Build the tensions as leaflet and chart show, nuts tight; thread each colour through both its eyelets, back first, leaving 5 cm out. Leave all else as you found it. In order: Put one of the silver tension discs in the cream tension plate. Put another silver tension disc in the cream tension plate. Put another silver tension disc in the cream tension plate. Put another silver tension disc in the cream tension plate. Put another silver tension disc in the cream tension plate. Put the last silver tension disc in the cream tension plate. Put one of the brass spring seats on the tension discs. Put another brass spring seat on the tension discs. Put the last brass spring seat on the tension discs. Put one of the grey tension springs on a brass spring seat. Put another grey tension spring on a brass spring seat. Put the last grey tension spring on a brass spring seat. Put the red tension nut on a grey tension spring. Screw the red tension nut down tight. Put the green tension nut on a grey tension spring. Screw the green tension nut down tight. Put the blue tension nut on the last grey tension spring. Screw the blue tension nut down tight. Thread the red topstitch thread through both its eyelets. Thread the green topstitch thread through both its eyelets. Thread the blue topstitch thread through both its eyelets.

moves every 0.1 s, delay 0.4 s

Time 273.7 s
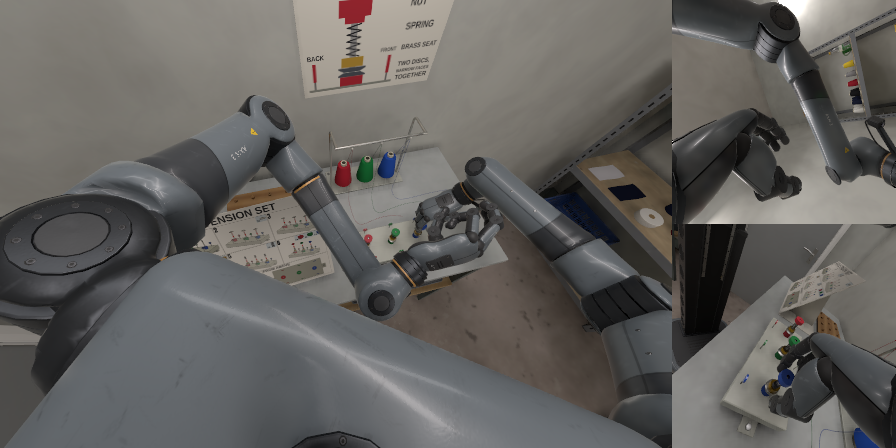C562 R573660334500600499401500486022t517521623i526574625m506544575r487541566e605585261 L561592303540501592425557532050t517487623i527420624m506420625r487460566e470569329 E522562

R520501483i499491499 L502500498
R512500484
hold
R499501498i500502500
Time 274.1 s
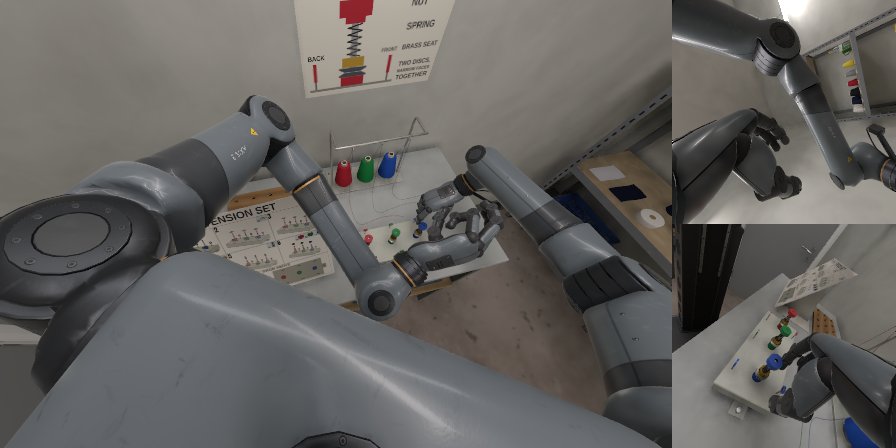C562 R579660340500600499401500486023t517521623i526577625m506544575r487541566e604583263 L561592303540501592425557532050t517487623i527420624m506420625r487460566e470569329 E522562

Ri500503500
R498501502 L498500503
Ri501504501
Ri501505501
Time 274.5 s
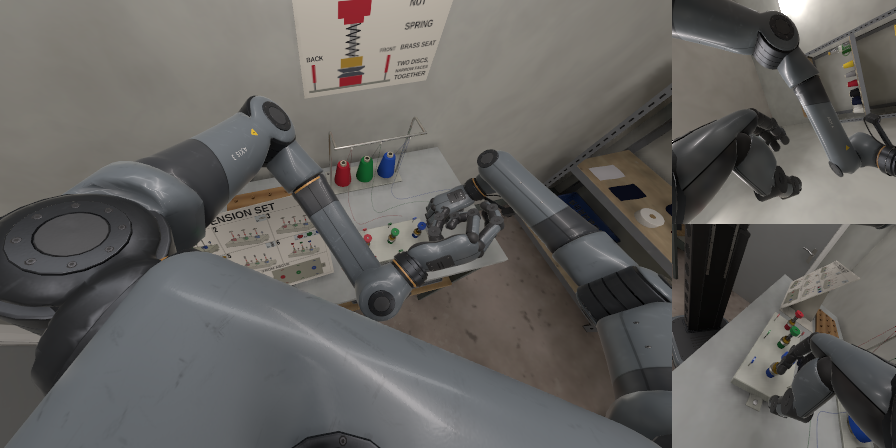C562 R582660336500600499401500486019t517521623i525569624m506544575r487541566e605584261 L561592303540501592424557533050t517487623i527420624m506420625r487460566e469569330 E522562

Ri501506501
R496500495i501506501 L499500500
R492500487
R487501484i501507501
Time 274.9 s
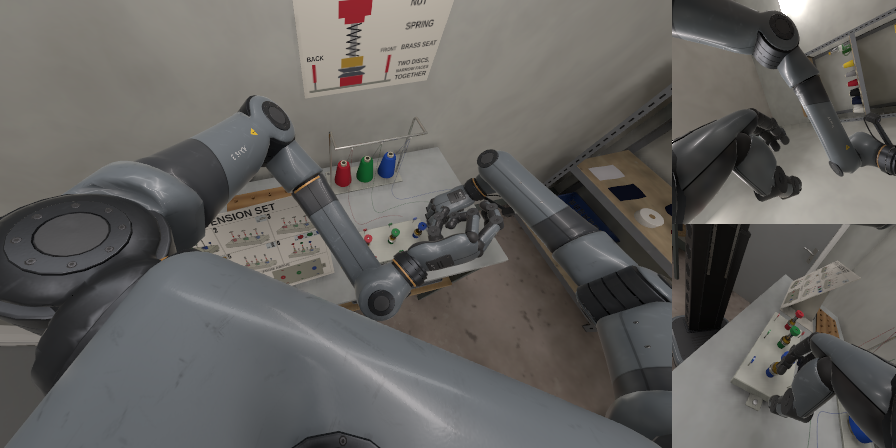C562 R582660336500600499401500486019t517521623i526569624m506544575r487541566e605584261 L561592303540501592425557533050t517487623i527420624m506420625r487460566e470569329 E522562

R480501488i501507501
R479501499e500500500
R482500510i500498500
R490499518i500496499
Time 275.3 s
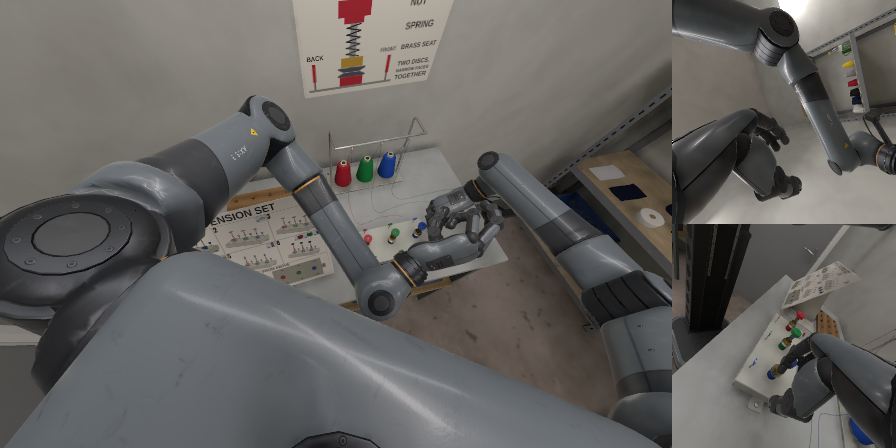C562 R581660332500600499401500486020t517521623i526571625m506544575r487541566e608585256 L561592303540501592425557533050t517487623i527420624m506420625r487460566e470569329 E522562

R500500520
R511500517
R519499510i500496500 L501500499
R522500499i500494499
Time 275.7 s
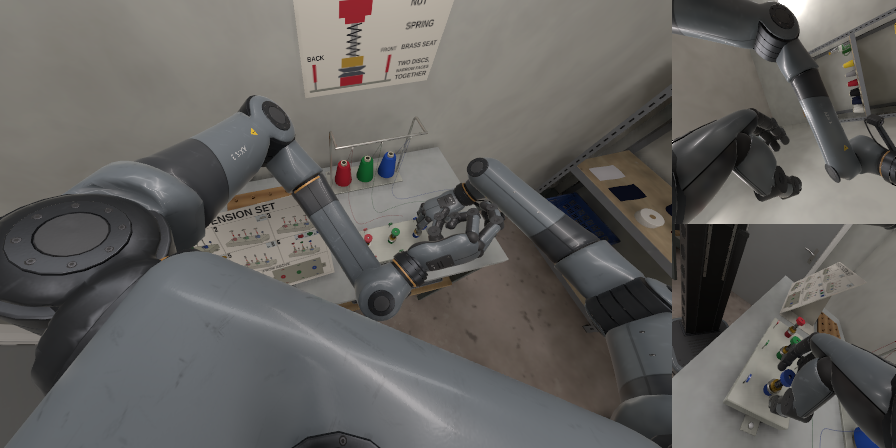C562 R573660334500600499401500486022t517521623i526575626m506544575r487541566e606585260 L561592303540501592425557533050t517487623i527420624m506420625r487460566e470569330 E522562

R521500487i499491499
R516501477i499490499
R504501471i500497500 L502499495
R491502476
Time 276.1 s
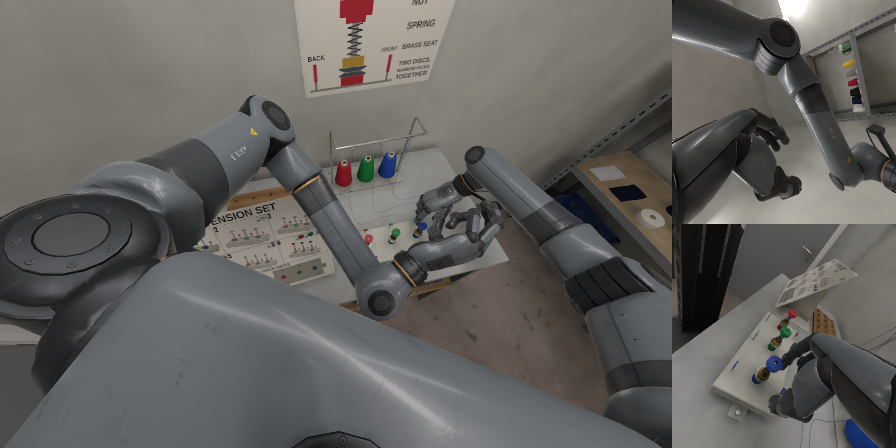C562 R578660340499600500401499486024t517521623i526578626m506544575r487541566e603583264 L561592303540501592425557532050t517487623i527420624m506420625r487460566e470569329 E522562

R481501488i500502500
R477500502i501503500 L497500504
R480501513i501504500
R490500518
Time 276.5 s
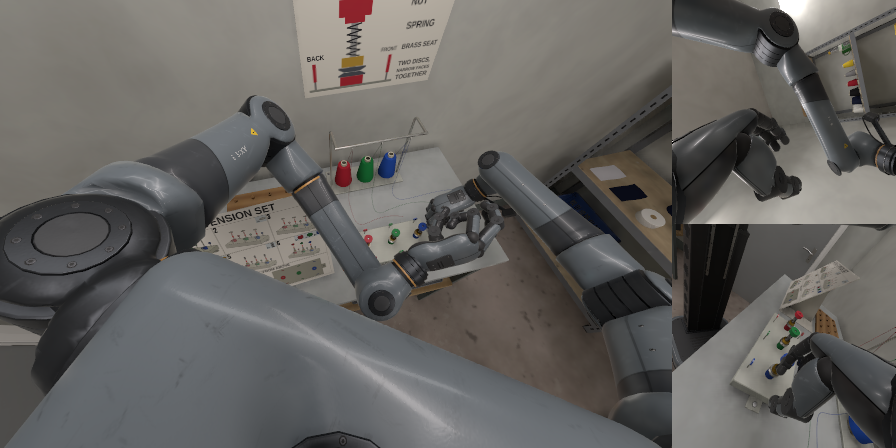C562 R581660332500600499401500486019t517521623i525568624m506544575r487541566e608584256 L561592303540501592425557533050t517487623i527420624m506420625r487460566e469569330 E522562

R501499520 L501500499
R511499517i500499500
R519500511i500496500
R522501500e503494501
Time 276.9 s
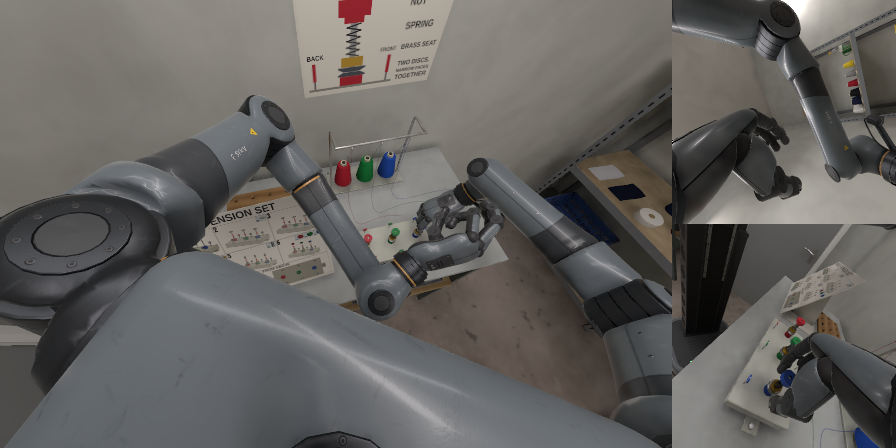C562 R573660333500600499401500486021t517521623i526573625m506544575r487541566e606585259 L561592303540501592425557532050t517487623i527420624m506420625r487460566e470569329 E522562

R521501488i499491500e512495490
R516501477i499490500 L502500497
R505502470
R492502475
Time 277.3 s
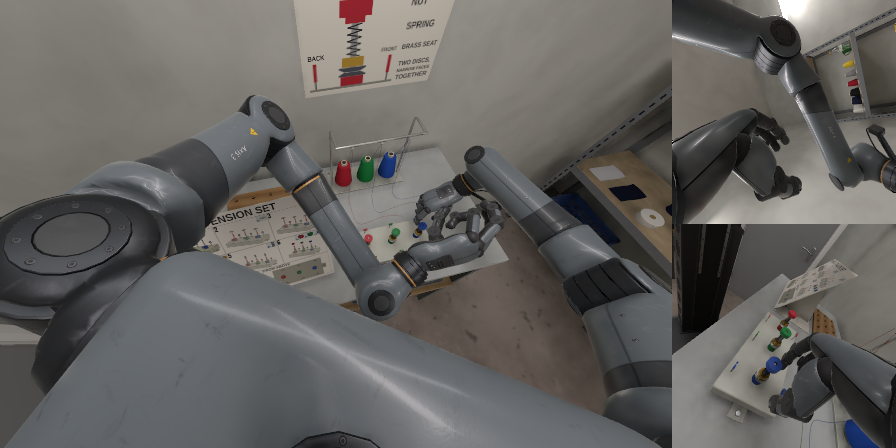C562 R577660340499600499401499486024t517521623i526578625m506544575r487541566e603583264 L561592303540501592425557532050t517487623i527420624m506420625r487460566e470569329 E522562

R481501487i500502500
R477500502i501504500 L497500503
R480501513
R490500518
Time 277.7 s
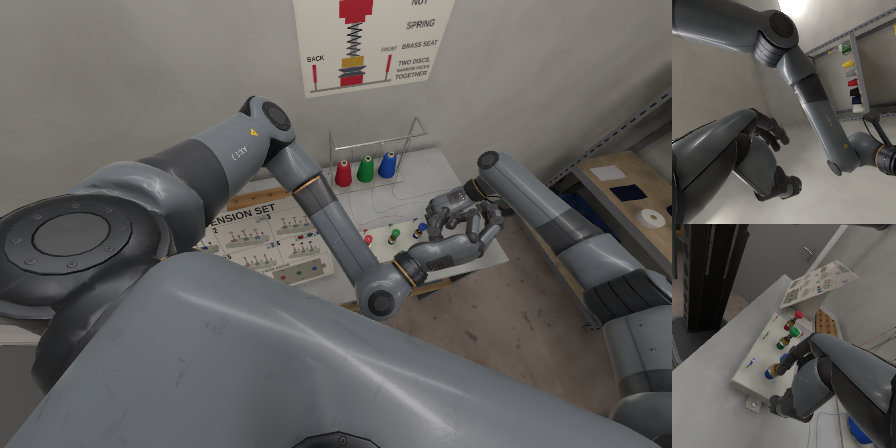C562 R581660332500600499401500486019t517521623i525568625m506544575r487541566e608584256 L561592303540501592425557533050t517487623i527420624m506420625r487460566e469569330 E522562

R501499520
R511499517
R519500511i500496499
R518500504i500494499
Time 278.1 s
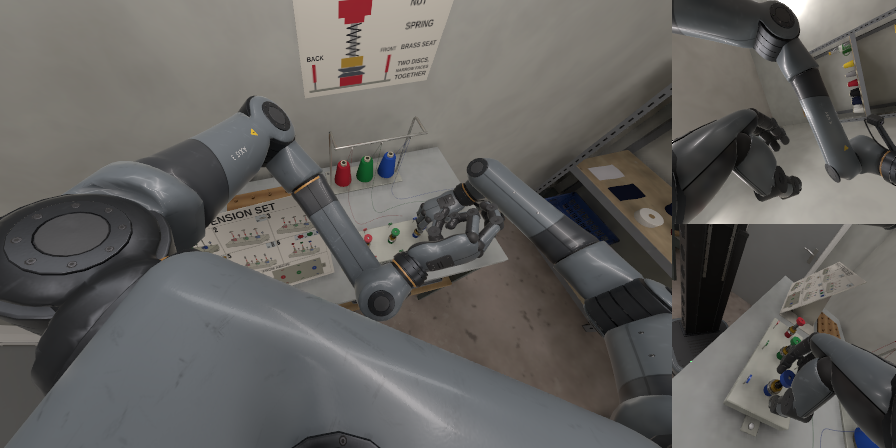C562 R573660333500600499401500486021t517521623i526573625m506544575r487541566e606585259 L561592303540501592425557532050t517487623i527420624m506420625r487460566e470569329 E522562

R513500500i499490498
R508501497i499489498
Ri499490498
Ri499491499 L502500498
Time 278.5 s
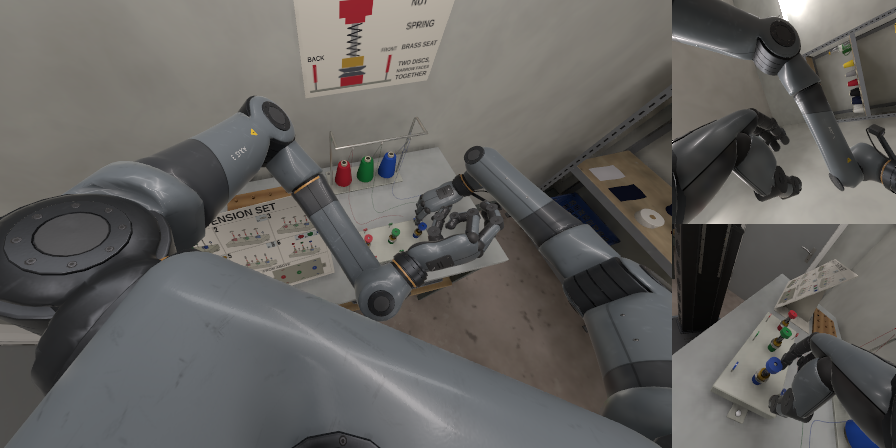C562 R577660340499600499401499486025t517521623i526580626m506544575r487541566e602584264 L561592303540501592425557532050t517487623i527420624m506420625r487460566e470569329 E522562

R503500496 L501500499
hold
Ri500500501
R502501496i500502501 L499500500
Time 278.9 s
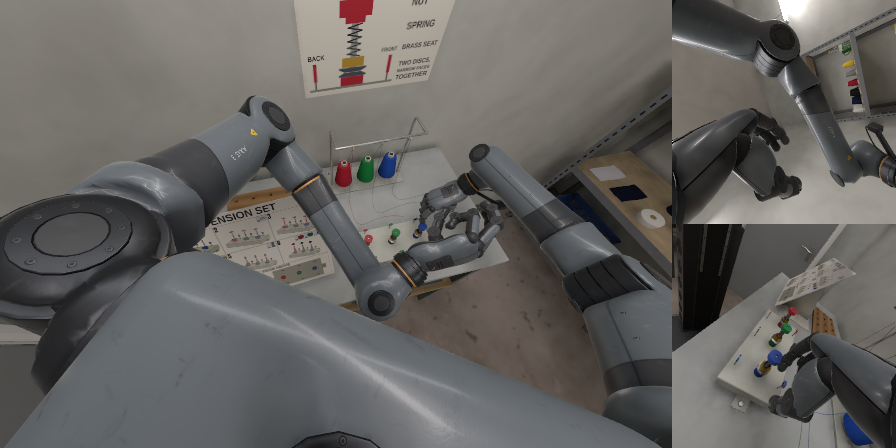C562 R579660340500600500401500486021t517521623i526573624m506544575r487541566e602583265 L561592303540501592425557532050t517487623i527420624m506420625r487460566e470569329 E522562

R507501489i501504501
R507501482i501505501
R500502477i501506501
R490501481i501506501e512501483
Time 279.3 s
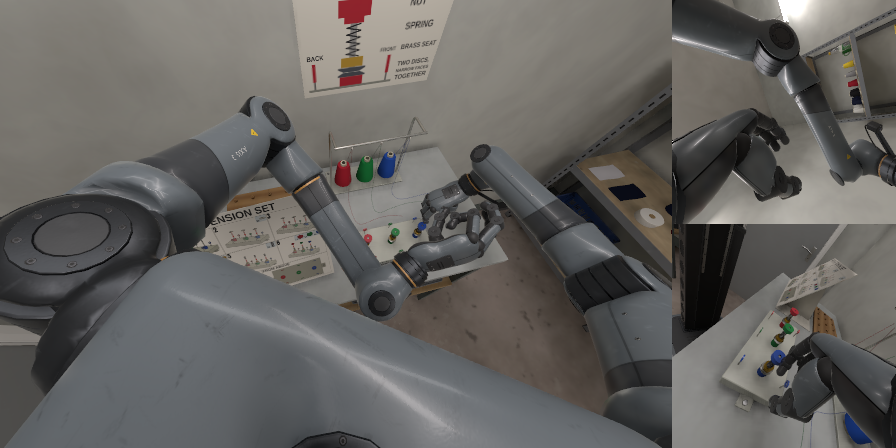C562 R579660340500600499401500486018t517521623i525566624m506544575r487541566e603583264 L561592303540501592425557533050t517487623i527420624m506420625r487460566e470569329 E522562

R482500489i501505500e506500491
R480500500i500502500 L499499501
R482500511
R490500518i500499500
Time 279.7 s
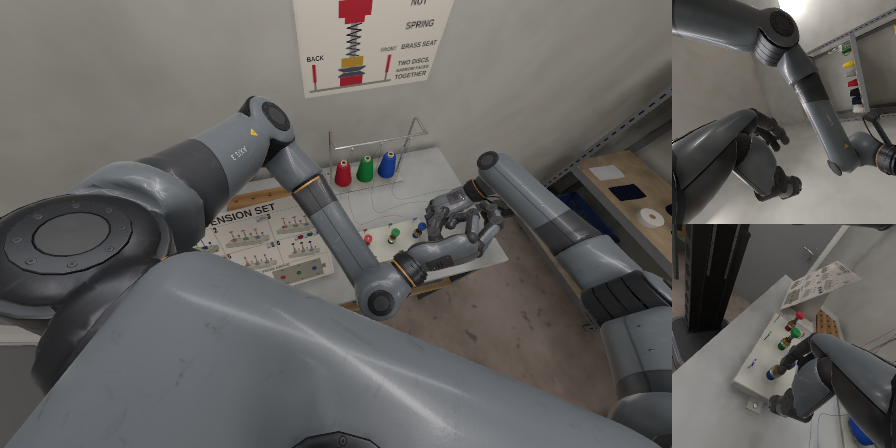C562 R581660332500600499401500486020t517521623i526570625m506544575r487541566e608584256 L561592303540501592425557533050t517487623i527420624m506420625r487460566e469569329 E522562

R500500520
R510500517
R519499511i500495499
R522500499i500494499
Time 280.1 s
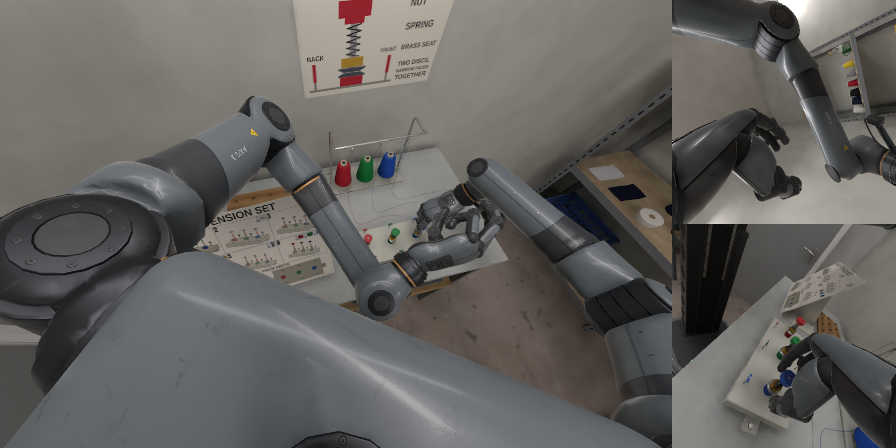C562 R573660333500600499401500486022t517521623i526574625m506544575r487541566e606585260 L561592303540501592425557533050t517487623i527420624m506420625r487460566e470569329 E522562

R523500489i499489499
R519501480i499483499
R512502471i498477498 L504500497
R505502468i498473497 L506500494
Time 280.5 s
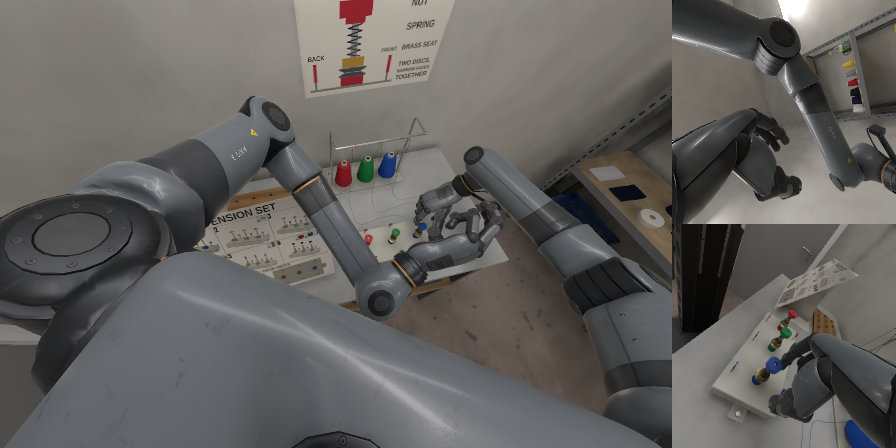C562 R577660339499600499401499486026t517521623i527582625m506544575r487541566e603584264 L561592303540501592425557532050t517487623i527420624m506420625r487460566e470569329 E522562

R499502474499498499500i497469496 L506499491
R491500495i498472495e501499500
R483501512i500496499 L500501503
R485500523499498500500i501509503 L495501508
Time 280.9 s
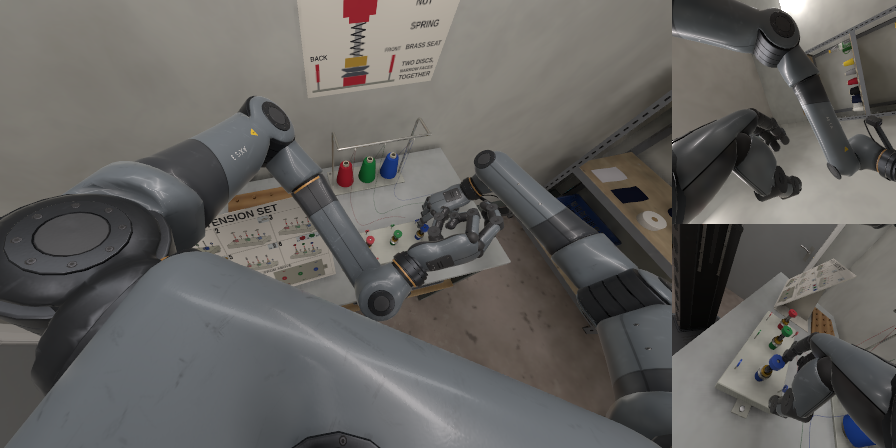C563 R579660332499600499401499488029t517521623i527588626m506544575r487541566e610585253 L562592303540501592425558532050t517487623i527420624m506420625r487460566e472569327 E522562

R493500526i501514504 L493500507
R503498529i501514503
R503502497498500499500t500501500i500501500 L502502504 B500500500
R503506482i500495499
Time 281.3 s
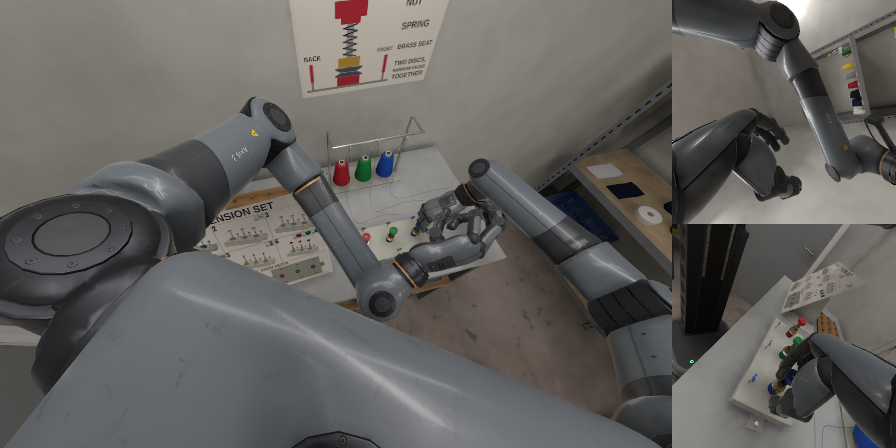C562 R574660332500600498401500486013t517521623i525557621m506544575r487541566e605585259 L561592303540501592424557533050t517487623i527420624m506420625r487460566e469569330 E522562

R505503487499501500500i500494500 L505500498
Ri500495500
R501499497i499492499 L499499497
R497500501 L497500502
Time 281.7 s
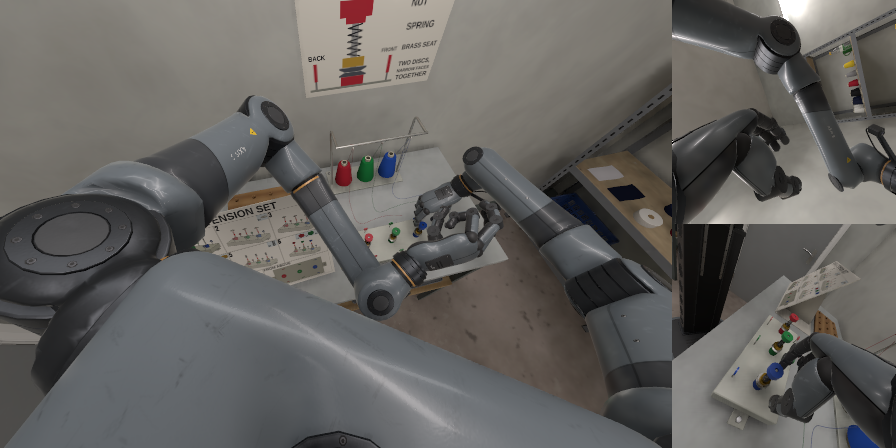C562 R574661332500600496401500484022t517521623i526576625m506544575r487541566e607585258 L561592303540501592425557532050t517487623i527420624m506420625r487460566e471569328 E522562

R494500504501499500500i500496499
R491499504502499500500 L499501503
R491497503503500500500 L500500500
R492497502
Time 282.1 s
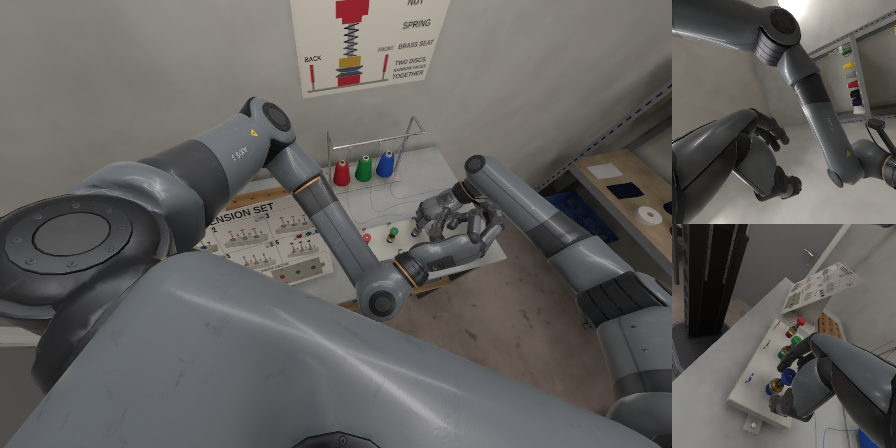C562 R574660333500600497401499485019t517522623i526571625m506544575r487541566e606585260 L561592303540501592425557533050t517487623i527420624m506420625r487460566e470570330 E522562

R495499501
Ri500501500
Ri500502500
hold
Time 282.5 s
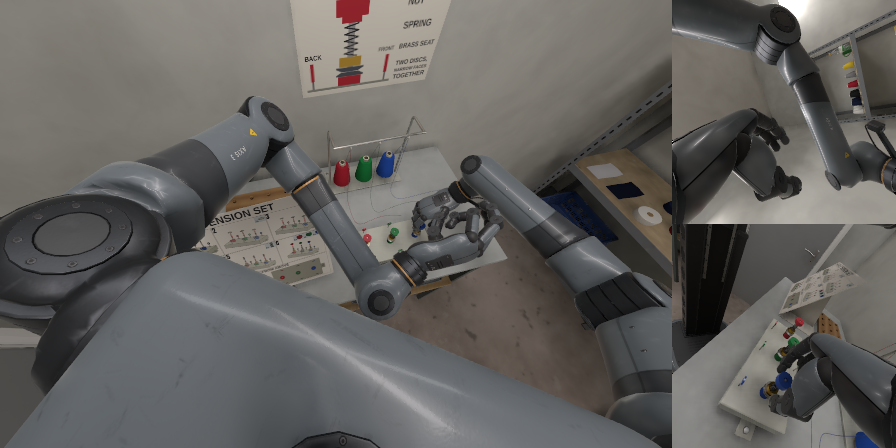C562 R571660334500600499401500484018t517522623i526569625m506544575r487541566e606585259 L561592303540501592425557533050t517487623i527420624m506420625r487460566e469569329 E522562

Rt500502500i500498500
R500499499t500504500i500497500
hold
Rt500503500i500497500
